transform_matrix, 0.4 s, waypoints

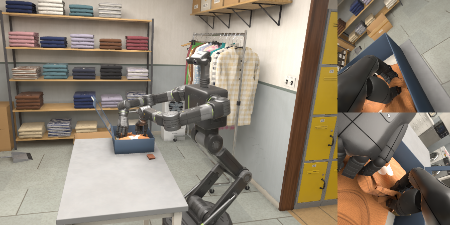R 503 -195 55, 15 2 -99, 18 98 5, 4, tips 16 35 125, 23 53 126, 4 55 126, -12 47 122, -28 49 109. L 368 -168 55, 1 5 -100, 14 99 5, 5, tips 16 -37 124, 23 -56 126, 4 -57 126, -13 -51 122, -27 -51 109. Base. Camera 998 1548 713, -41 -87 -26, -91 42 4
right matrix: -0.973 0.178 0.149 0.503 0.183 0.983 0.020 -0.195 -0.143 0.047 -0.989 0.055; gripper: 0.004; thumb: 0.016 0.035 0.125; index: 0.023 0.053 0.126; middle: 0.004 0.055 0.126; ring: -0.012 0.047 0.122; little: -0.028 0.049 0.109
left matrix: -0.990 0.143 0.012 0.368 0.143 0.988 0.051 -0.168 -0.004 0.052 -0.999 0.055; gripper: 0.005; thumb: 0.016 -0.037 0.124; index: 0.023 -0.056 0.126; middle: 0.004 -0.057 0.126; ring: -0.013 -0.051 0.122; little: -0.027 -0.051 0.109
base: 0.000 0.000 0.000

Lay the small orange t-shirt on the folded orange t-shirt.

right matrix: -0.973 0.177 0.149 0.502 0.183 0.983 0.022 -0.199 -0.143 0.049 -0.989 0.044; gripper: 0.000; thumb: 0.019 0.068 0.110; index: 0.019 0.034 0.119; middle: 0.004 0.045 0.121; ring: -0.012 0.048 0.121; little: -0.027 0.050 0.109
left matrix: -0.990 0.142 0.011 0.367 0.143 0.989 0.050 -0.172 -0.004 0.051 -0.999 0.043; gripper: 0.000; thumb: 0.018 -0.065 0.112; index: 0.020 -0.039 0.119; middle: 0.005 -0.046 0.121; ring: -0.013 -0.049 0.121; little: -0.027 -0.050 0.109
